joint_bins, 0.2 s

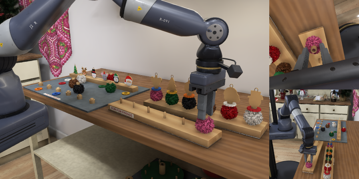R joints 71 63 45 0 72 -142, 263 -585 84, 0 1 -100, -94 34 0, 30. Torso joints 518. Base. Camera -386 -686 348, 86 42 -29, 43 -90 -3

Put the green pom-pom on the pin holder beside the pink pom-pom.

127 123 128 128 133 129 70 128 128 128 128
